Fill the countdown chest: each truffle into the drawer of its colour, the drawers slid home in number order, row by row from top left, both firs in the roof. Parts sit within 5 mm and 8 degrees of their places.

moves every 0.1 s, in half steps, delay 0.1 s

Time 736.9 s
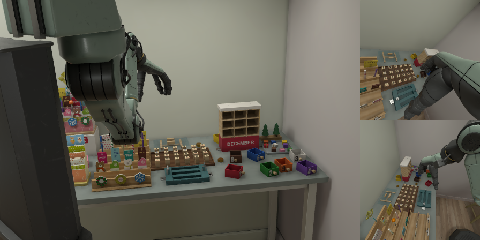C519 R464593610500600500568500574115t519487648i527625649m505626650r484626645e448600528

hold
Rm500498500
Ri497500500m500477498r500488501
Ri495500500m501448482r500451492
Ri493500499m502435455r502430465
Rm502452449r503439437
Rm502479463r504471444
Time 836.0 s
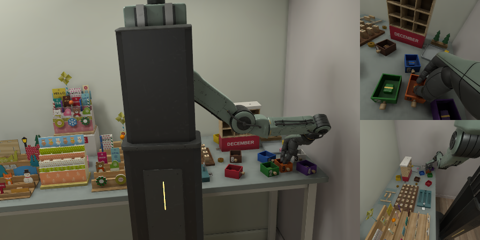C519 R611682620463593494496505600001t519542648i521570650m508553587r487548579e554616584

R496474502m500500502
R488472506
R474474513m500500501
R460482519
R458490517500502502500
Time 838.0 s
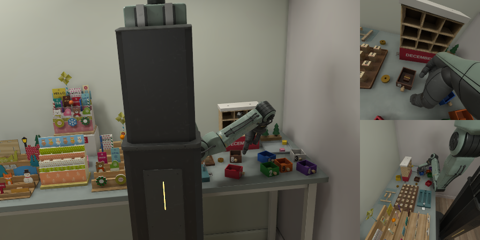C519 R566672639469595500528509596039t519516648i520596650m508553590r487548579e507645584

R401498536494526494500i500505500
R405500538494526494500
R411500540494526494500
R423498540494524494500
R433500540494520494500
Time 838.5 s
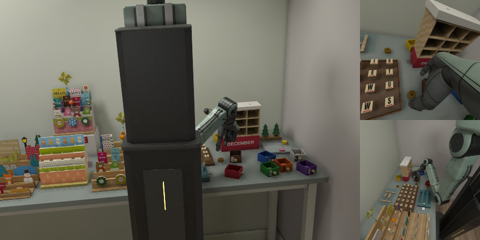C519 R540671650476597501552512585050t519509648i520603650m508553590r487548579e480649577

R441502543492518494500
R447502547492518494500
R449500551494518494500
R453500561494516494500
R458502569494514494500
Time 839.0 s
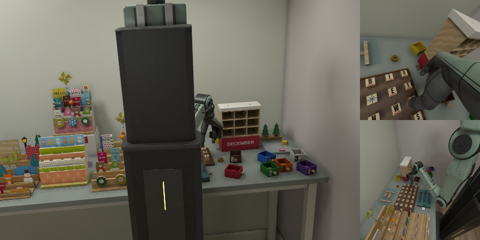C519 R525672663482598497567514573050t519509648i520603650m508553590r487548579e477649573

R468502581494514492500
R480502595492516488500
R496502602492518486500
R515502604494520484500
R536504595496522484500
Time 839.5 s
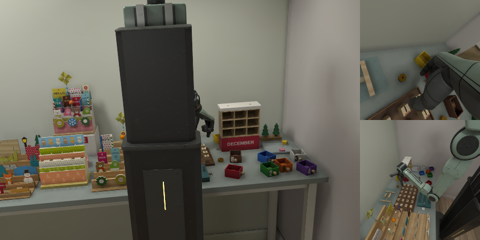C519 R520672688492599491580511560050t519509648i520603650m508553590r487548579e483648592

R556504583498524484500
R574504568502522486500
R585504554504516488500
R581502544504510492500
R569502538504506496500
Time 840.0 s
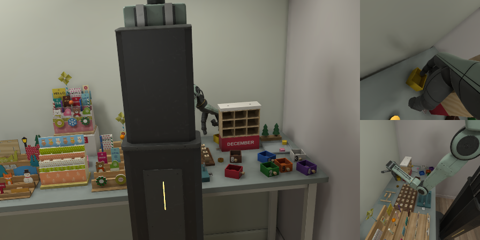C519 R538673708503599490590502543050t519509648i520603650m508553590r487548579e489641616

R545502525
R518500510
R506500500
hold
hold
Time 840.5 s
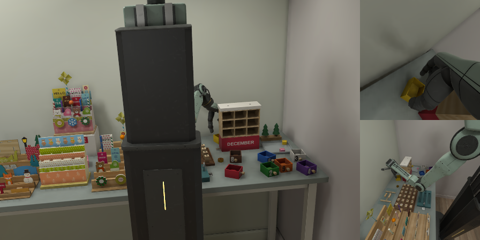C519 R546674713504600491591500542050t519509648i520603650m508553590r487548579e493637622

hold
R500520500
R500540500
R500542500502500500500
R500532500
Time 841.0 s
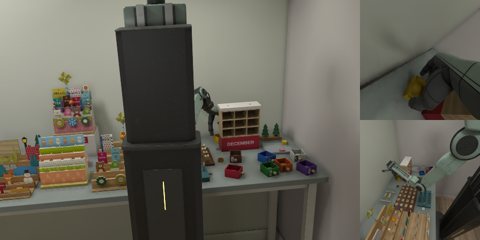C519 R546679713504600492591500542050t519509648i520603650m508553590r487548579e493638621

R500518498
R500506500500500500500
R500500500
hold
Rt500504500i500499500
Rt500507500i500495500
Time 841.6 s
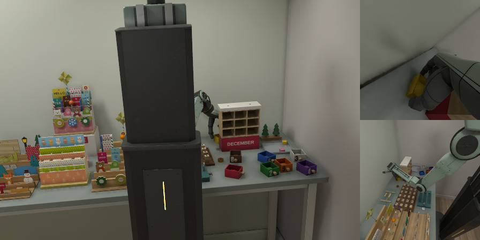C519 R546682713504600492591500541050t519509648i520603650m508553590r487548579e493638620

hold
Rt501506500i500495500
Rt501504500i500495500
Rt500502500i500497500
Rt500507500i501492500m500499497r500500497
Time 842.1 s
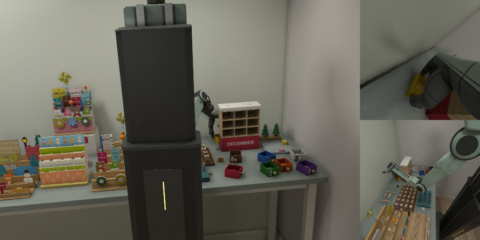C519 R546682713504600492591500541041t520515648i519599650m508553590r487548579e493638620

Rt500512499i501488499m500499496r500500496
Rt500513499i501488499
Rt500514499i501487499m500500496r500500497
R500496500i501487499m500500496r500500497
R500478500498500500500t501514499m500500496r500500497
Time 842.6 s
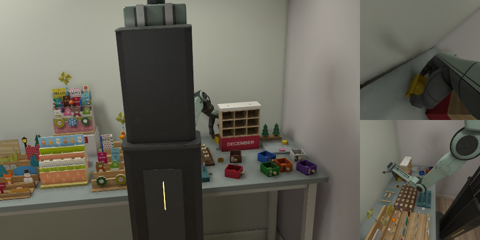C519 R546682713504600492591500541039t519516649i520597650m508552584r487548575e493638620

R496458500m500500496r500501497
R484440492498500498500m500500496r500501497
R466432483
R441444469498502500500m500500497r500501497
R421462456
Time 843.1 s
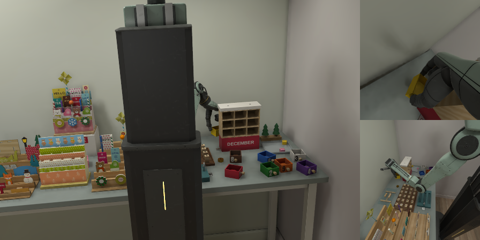C519 R541668710505600491591499541039t519516649i519597650m508552579r487549570e491638620

R413478448498504500500m500501498r500501498
R411490444
R414498436498504502500m500502499r500502499
R422498430498504502500
R446498421
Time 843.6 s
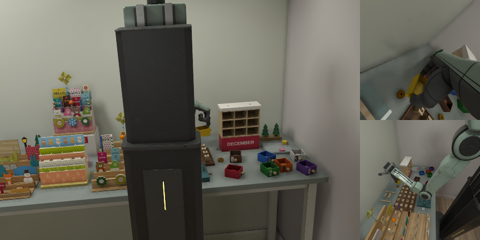C519 R517664695505600491592499538040t519516649i519597650m508554576r487551568e482644609

R474496411498502502500
R510496410498504502500
R544496413
R566498420
R578498428
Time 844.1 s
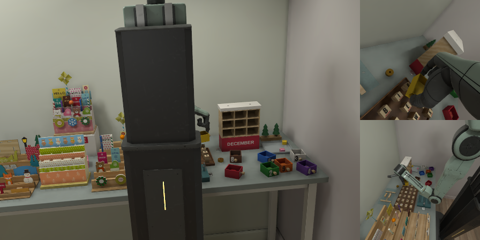C519 R519663671504600491593500536040t519516649i519597650m508554576r487552567e480648589

R582496432
R582496436
R581498440
R579500444500502498500
R567500452500514498500
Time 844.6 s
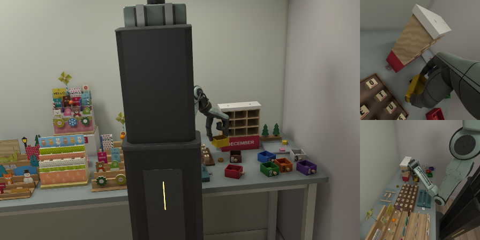C519 R541662653503600491593501536040t519516649i519597650m508554576r487552567e480649578

R555500463498526498500
R551500467498532498500
R551502467500536498500
R553502465500538498500
R553504465498538498500
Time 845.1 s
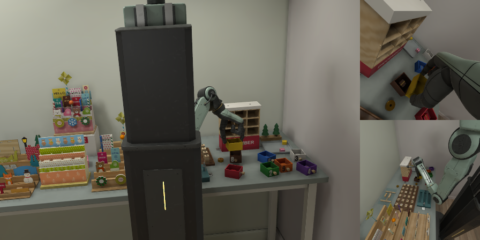C519 R556662642500600491599501510040t519516649i519597650m508554576r487552567e482649581

R551508465498536498500
R549512467498536500500
R547522469498536500500
R545530471500536498500
R535540475500534498500
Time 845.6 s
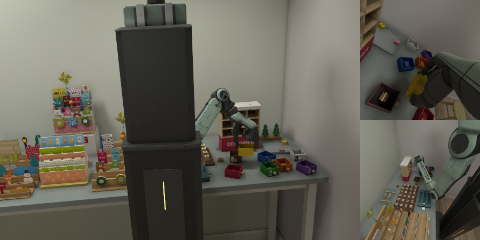C519 R570666633497599490597501475040t519516649i519597650m508554576r487552567e488648586

R526548483500528498500
R512554492498516498500
R504552498498506500500
R500532500500502500500
hold
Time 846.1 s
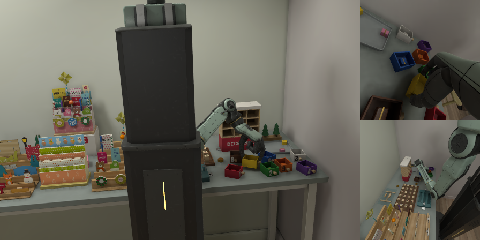C519 R575680630495599490591501458040t519516649i519597650m508554576r487552567e490648587

hold
hold
R500504500
R498510500502500500500
R498512500502498500500
R500508500502498500500
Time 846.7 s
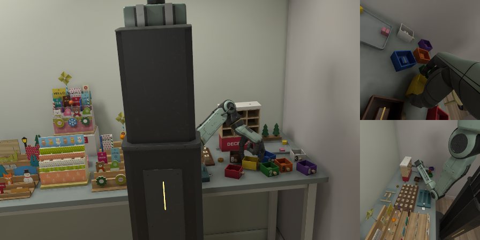C519 R575681630495600491591501458040t519516649i519597650m508554576r487552567e489648586

R500504500
hold
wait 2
Rt500507500i501493500
Rt501500500i500499500
Rt500499500i500501500
